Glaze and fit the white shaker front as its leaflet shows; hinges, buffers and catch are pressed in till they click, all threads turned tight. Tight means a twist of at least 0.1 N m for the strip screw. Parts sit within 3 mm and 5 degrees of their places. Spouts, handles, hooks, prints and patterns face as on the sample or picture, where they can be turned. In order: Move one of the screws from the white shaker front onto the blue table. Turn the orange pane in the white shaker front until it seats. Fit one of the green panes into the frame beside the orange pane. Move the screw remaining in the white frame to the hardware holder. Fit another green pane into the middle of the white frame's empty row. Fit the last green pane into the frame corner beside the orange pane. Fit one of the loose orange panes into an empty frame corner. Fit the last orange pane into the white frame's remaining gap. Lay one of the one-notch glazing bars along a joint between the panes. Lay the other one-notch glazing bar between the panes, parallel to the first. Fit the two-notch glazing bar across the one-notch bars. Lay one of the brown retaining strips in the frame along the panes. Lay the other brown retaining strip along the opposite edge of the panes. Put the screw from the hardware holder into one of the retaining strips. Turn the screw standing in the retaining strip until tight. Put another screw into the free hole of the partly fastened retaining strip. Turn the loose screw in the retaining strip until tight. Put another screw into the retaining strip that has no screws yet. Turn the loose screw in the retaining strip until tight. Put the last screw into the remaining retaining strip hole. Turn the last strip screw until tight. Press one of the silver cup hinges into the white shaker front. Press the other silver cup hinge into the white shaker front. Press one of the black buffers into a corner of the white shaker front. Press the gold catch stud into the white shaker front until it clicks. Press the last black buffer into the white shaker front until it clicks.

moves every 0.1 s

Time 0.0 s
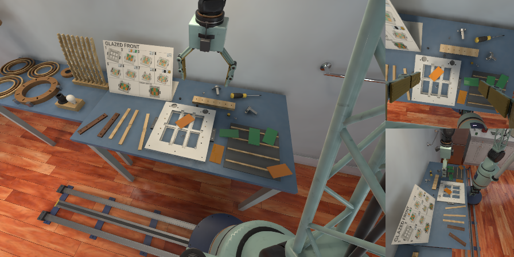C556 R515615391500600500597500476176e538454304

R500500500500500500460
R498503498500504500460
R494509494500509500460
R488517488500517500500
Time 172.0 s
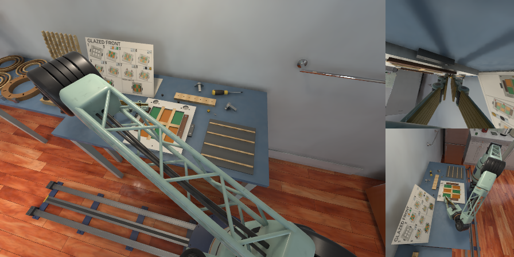C556 R433668403591532526473500596014e428565327

hold
hold
R500500500500500501500
R500498500498500507500
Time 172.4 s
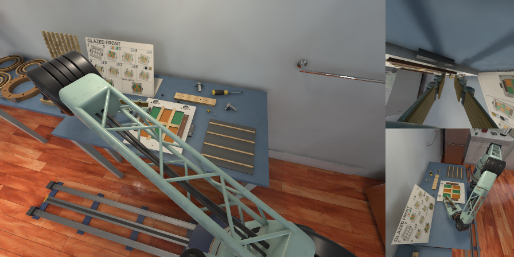C556 R433668403591532526472500596032e428565327

R501494501496500513500
R502492501494500520500
R501494501493500524500
R502493500492501527500
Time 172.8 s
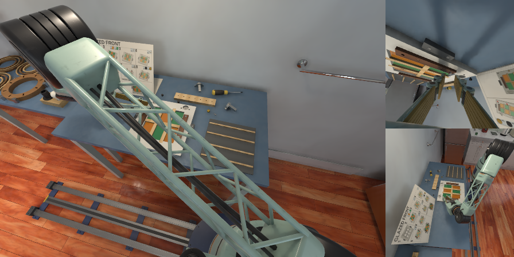C556 R433666403580555524471500596032e436543327

R502496500491501528500
R502497501491501530500
R502499501490501533500
R503500501489501536500
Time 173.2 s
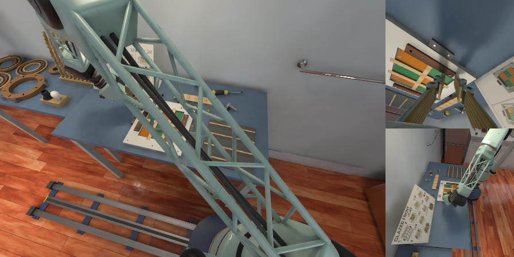C556 R434666403546588514472500596032e455516329

R503502501489501535500
R503503501490501532500
R502505502492501526500
R503505502494500520500
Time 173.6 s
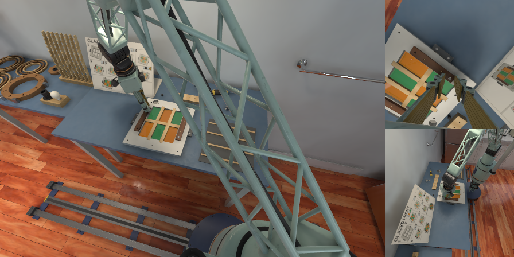C556 R435667403511599504472499596032e477500334

R501504501496500513500
hold
hold
hold
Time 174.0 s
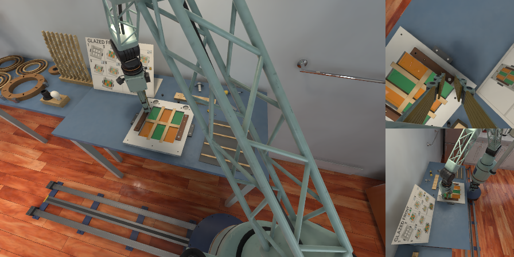C556 R436668403500600501472499596032e483498336

hold
R500500500
R500500500499500500469
R500501500
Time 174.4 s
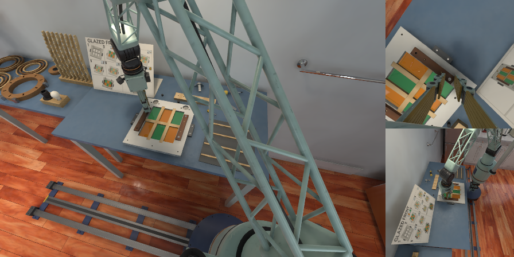C556 R436668404500600500472500596031e483498337

R500501500500506500500
R500501500500520500500
R500500500500532500500
R500500501500536500500
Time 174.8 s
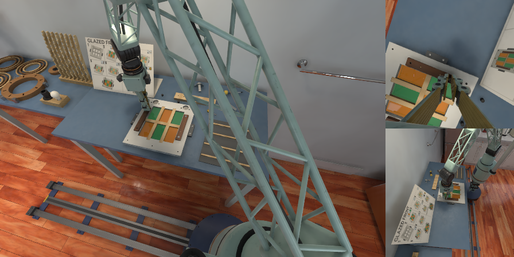C556 R436668403500600500506500600009e483498337

R500500500500537500500
R500500500500537500500
R500500500500536500500
R500500500500536500500
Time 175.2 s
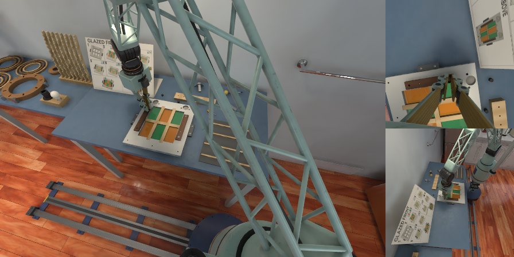C556 R436668403500600500558500582009e483498337

R500500500500537500500
R500500500500537500500
R500500500500536500500
R500500500500536500500
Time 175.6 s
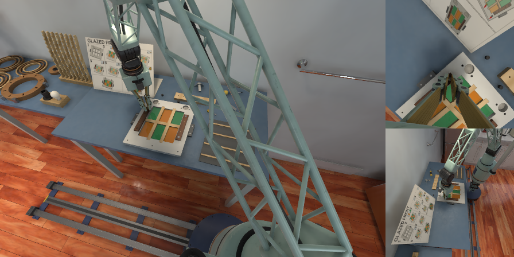C556 R436668403500600500590500545009e483498337

R500500500500537500500
R500500500500537500500
R500500500500536500500
R500500500500536500500
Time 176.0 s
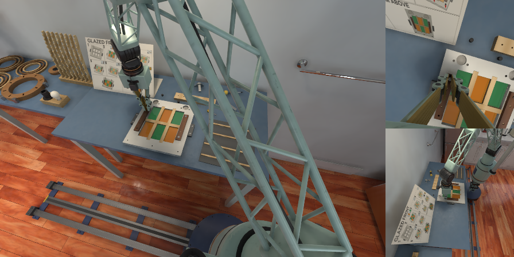C556 R436669403500600500599500484009e483498337

R500500500500537500500
R500500500500537500500
R500500500500536500500
R500500500500536500500
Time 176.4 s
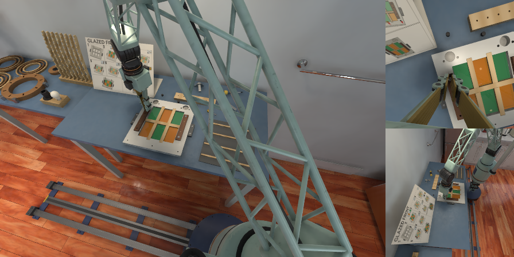C556 R436669403500600500575500434009e482498337

R500500500500531500500
R500500500500516500500
R500500501500504500500
hold
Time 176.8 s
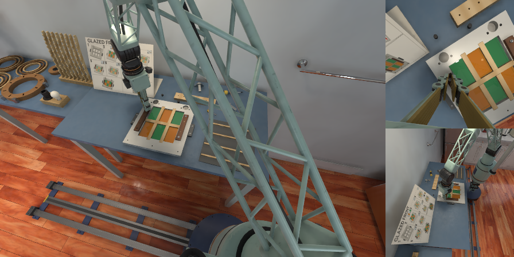C556 R436669404500600500559500419009e482498337

hold
R500500500500500500510
R500500500500500500506
hold
hold
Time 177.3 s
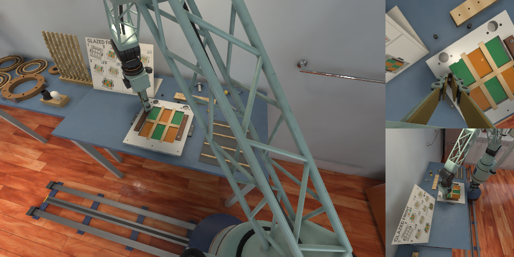C556 R436669403500600500559500419013e483498337

hold
hold
hold
R502500497
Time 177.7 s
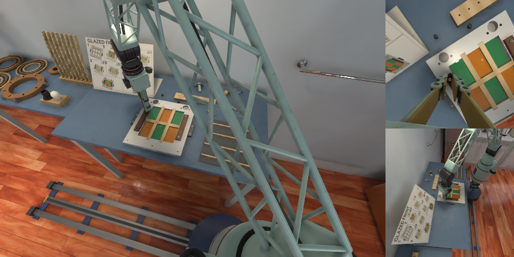C556 R436669403500600500559500419016e482498337

R505501497
R509501503
R510501508
R505501510
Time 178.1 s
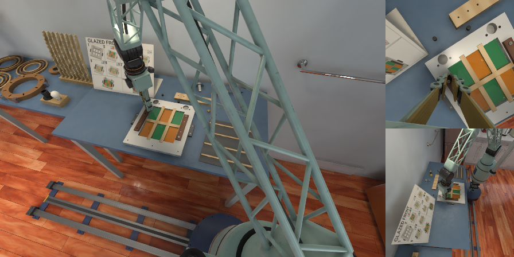C556 R439669405500600500559500419016e484498338

R494501505
R482501494
R479501486
R488501486
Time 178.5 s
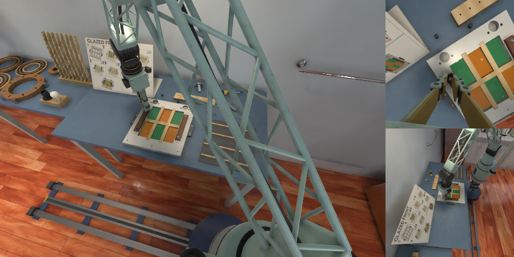C556 R435669404500600499559499419016e481499337

R504501493
R518501505
R520501514
R511501514
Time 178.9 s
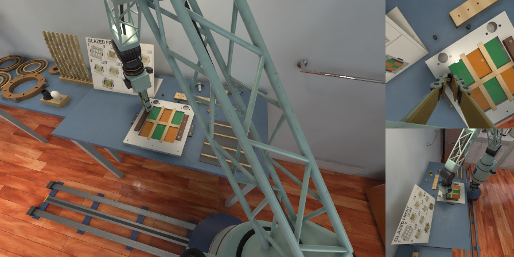C556 R437668403500600501559500419016e484498337

R496501507
R483501495
R479501487
R487501486
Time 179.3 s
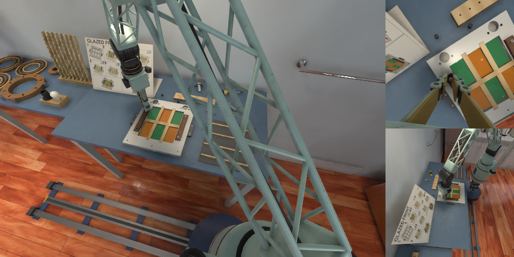C556 R434668403501600500559499419016e481499337

R503501493
R518501505
R520501514
R511501514
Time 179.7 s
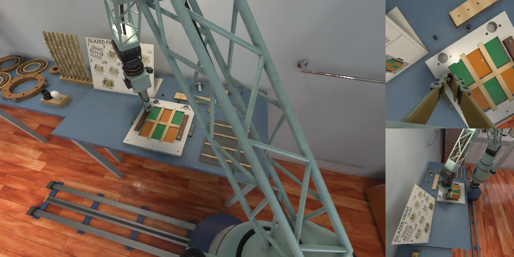C556 R437668403500600501559500419016e484498337

R496501507
R482502495
R479501486
R487501485
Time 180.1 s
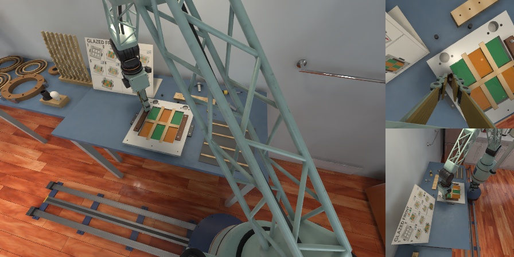C556 R434668403501600500559499419016e481499337

R503501493
R518501505
R520501515
R511501515
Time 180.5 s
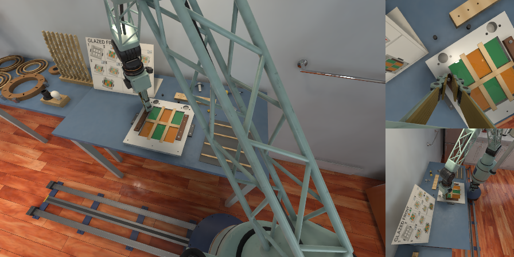C556 R437668403500600501559501419016e484498337

R496501507
R482501494
R479501486
R488501486
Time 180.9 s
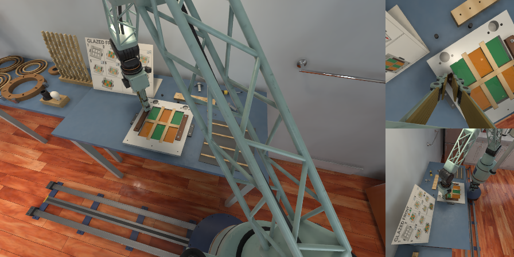C556 R434668403501600499559499419016e481499337

R503501493
R518501506
R520501514
R511501514
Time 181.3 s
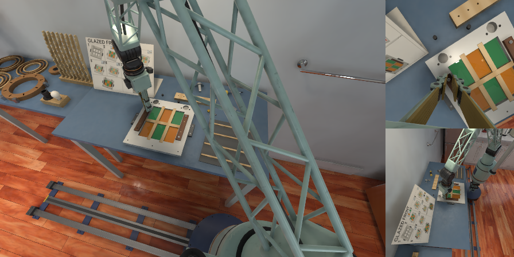C556 R438669404500600500559500419016e484498337

R495501507
R482501495
R479501486
R488501486
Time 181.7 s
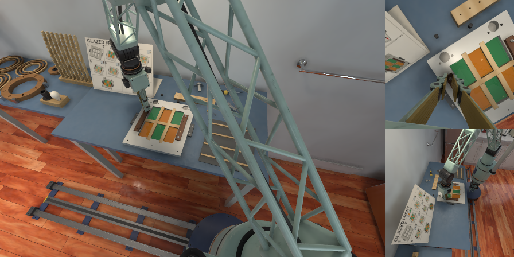C556 R434668403501600500559499419016e481499337

R503501493
R518501505
R520501514
R511501515
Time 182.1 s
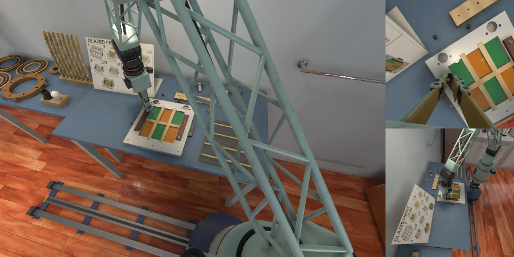C556 R438668404500600500559500419016e484498337

R496501507
R482501494
R479501486
R487501485
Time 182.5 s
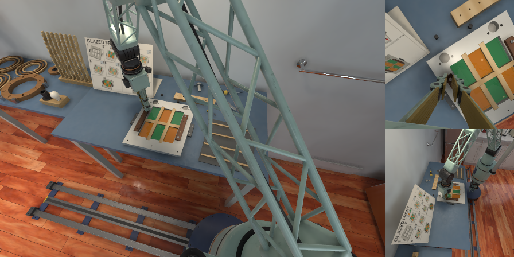C556 R434669403500600500559500419016e481499337

R502501492
R518501506
R521501515
R512501515
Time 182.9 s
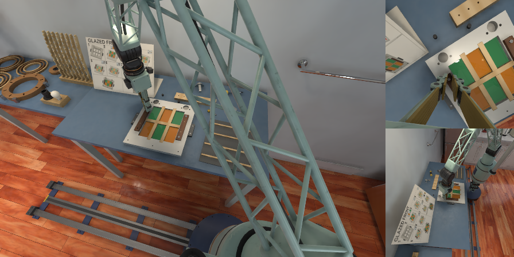C556 R438668404499600500559500419016e484498337

R498501509
R489501500
R489501495
R492501493
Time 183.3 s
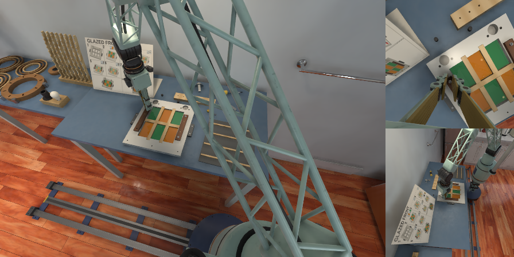C556 R437669405500600499559499419017e483499338

R497501495
hold
R500501499
hold
hold
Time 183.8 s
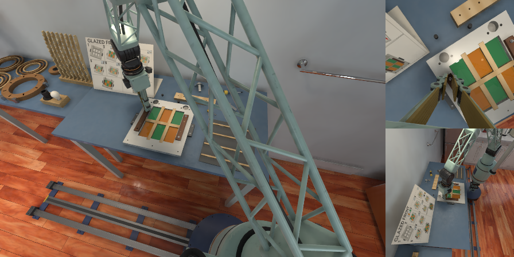C556 R436669404500600500559500419016e482498337

R501490499500500500504
R504481499500498500500
R521479498500490500500
R540487497500481500500
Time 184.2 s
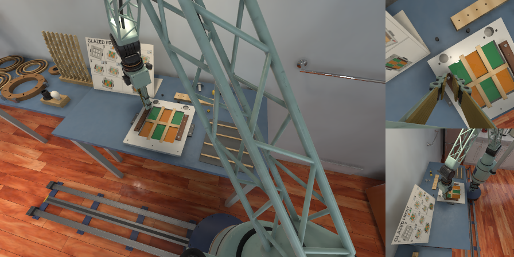C556 R440663403500600500564500423020e486493335

R555493496500475500500
R561496495500472499500
R563500495500470499500
R563500495500470498500
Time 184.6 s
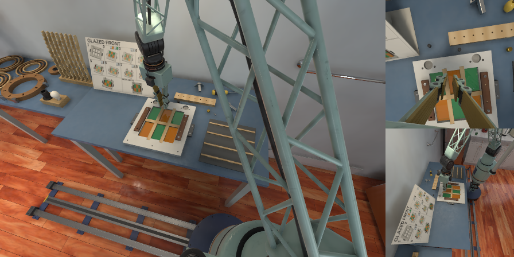C556 R465661401499600502590502455020e501485334

R564500495500470498500
R563500495500470498500
R563500495500471498500
R562500495500471498500
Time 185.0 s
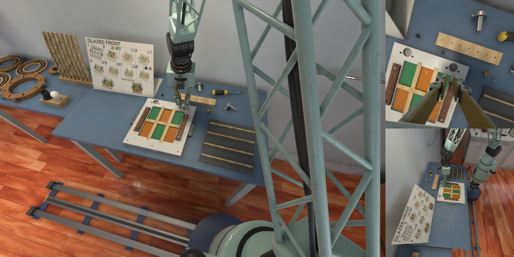C556 R489661399498600503600502494020e517478335

R561500495500471498500
R560500495500472498500
R558500495500473498500
R557500496500473498500
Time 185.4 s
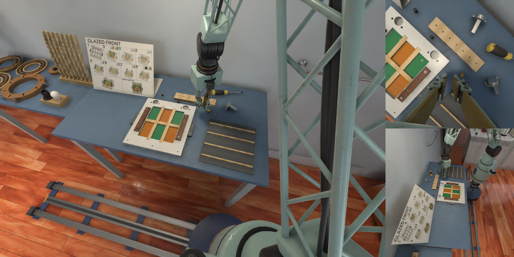C556 R515661397497600503593502537020e534475335

R554503496500475498500
R547506496500478498500
R529513498500487498500
R511518500500496498500
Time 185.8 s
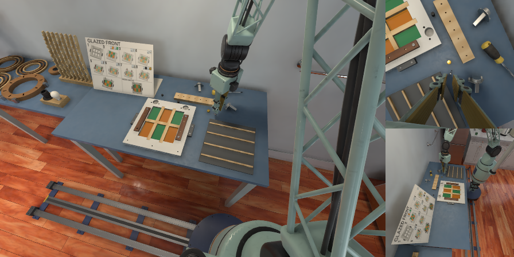C556 R536662395496600503575501567020e546475337

R501514500
R499505500500500498500
hold
hold
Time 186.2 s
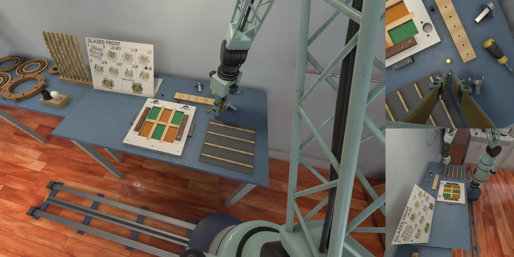C556 R538667395497600503573500568020e545477340

hold
R500500500
R500504500
R501512500
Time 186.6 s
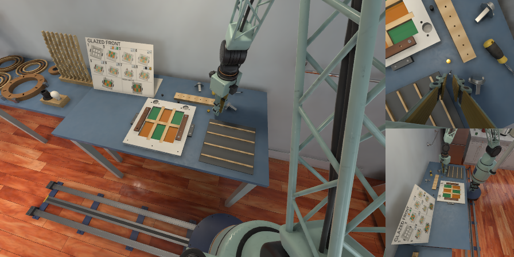C556 R538667395498600503574500568020e545477340

R501516501
R501516501
R500513500
R500510500
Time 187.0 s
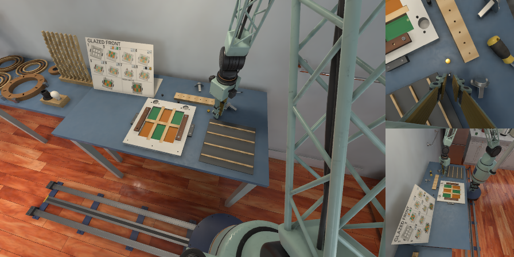C556 R538673396498600502574500568020e545482345

R500506500
R500502500
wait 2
R500501500500500500490
R500501500500500500490
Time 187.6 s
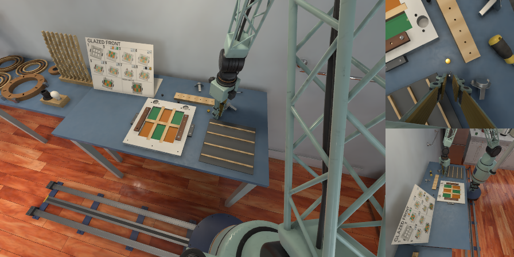C556 R538675395498600503574500568020e545483346

R500501500500500500490
hold
R500501500500500500489
hold
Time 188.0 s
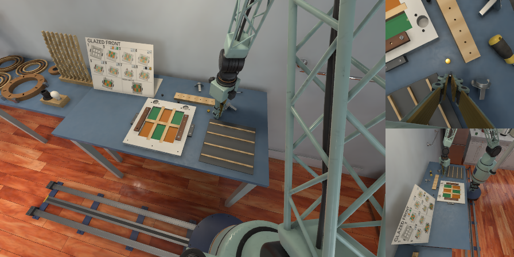C556 R538675396498600503574500568010e545483346

hold
hold
R500495500
R499485500
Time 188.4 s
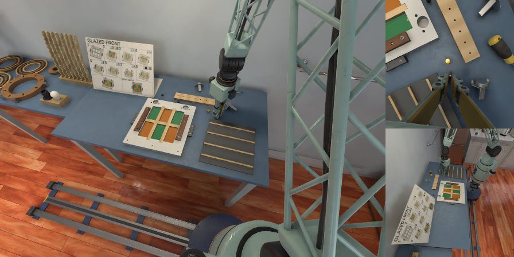C556 R538674395498600503574500568009e545482345

R494473498499499499500
R486462496497497497500
R473466494493494493500
R460482491490491490500
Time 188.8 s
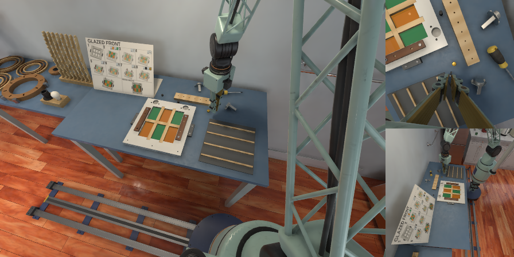C556 R529660394504600497569499572009e539475337

R451497490488489487500
R448501487488488486500
R447501487489487486500
R446502487490487486500
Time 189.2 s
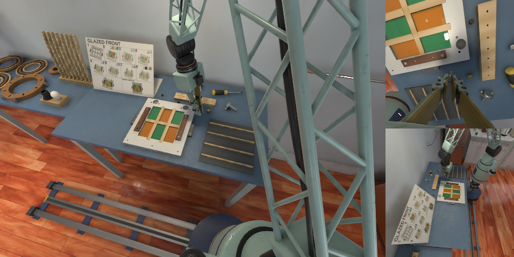C556 R507660388526595484554499584009e515482338

R445501487490487485500
R444501487491487484500
R443501487491487483500
R442501486492487482500
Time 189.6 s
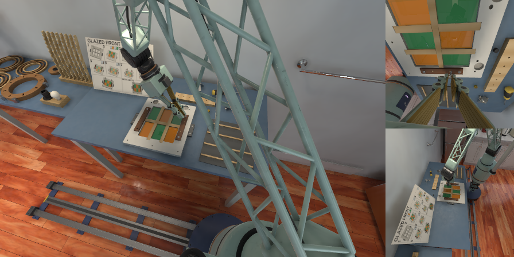C556 R483659382551583480537500593009e487496338

R440501486493486481500
R439501485494485480500
R439502485495485480500
R440502486497485479500
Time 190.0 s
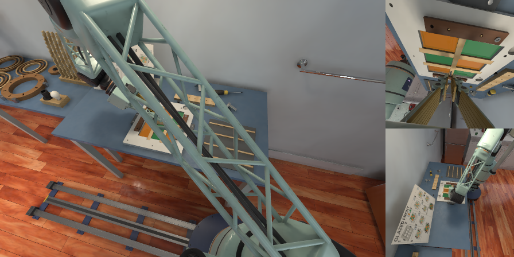C556 R457659376576564487517500599009e456517332

R439501486498485479500
R440501486499485479500
R443501486500486480500
R452504488501488482500
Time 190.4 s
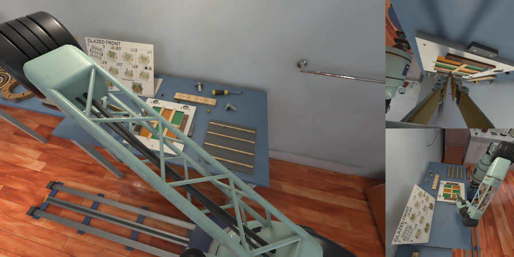C556 R435659371590544501499500600009e431543320

R465508491501490486500
R480512495501494491500
R492516498
R498515500500499499500
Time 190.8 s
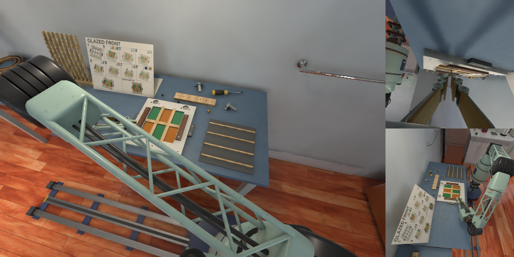C556 R424664368595531510490500599009e421560314

R500508501
hold
hold
hold
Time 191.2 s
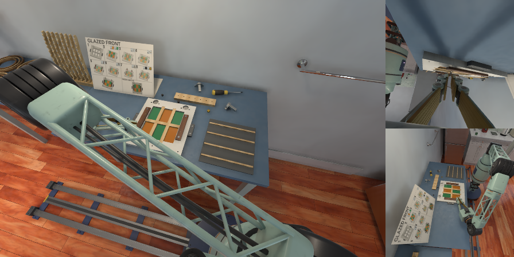C556 R424665368595531510489500599009e420562314

R501501501497500501500
R501501503494500501500
R501502503494500501500
R500504501
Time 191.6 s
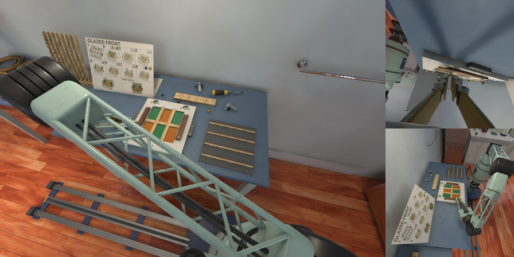C556 R424666369594533508489507599009e421562315

R500505500
R499505500
R500504500
R500503500
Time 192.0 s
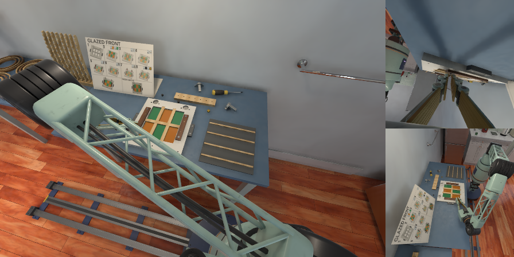C556 R424668369594532508489506599009e421564315

R500502500
hold
hold
R500500500500500500510
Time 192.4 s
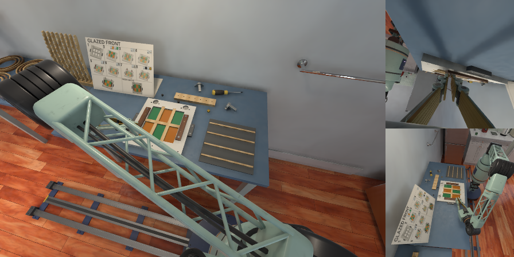C556 R424668369594532508489506599009e421564315

hold
hold
hold
hold
R499500500503500500500
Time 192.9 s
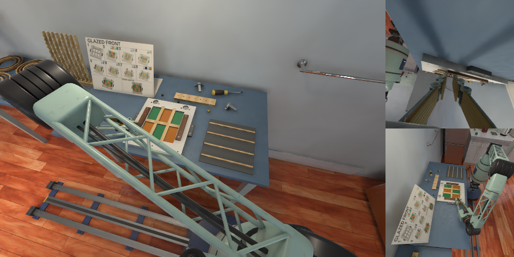C556 R424668369594532508489506599020e421564315

R499500499507500501500
hold
hold
hold
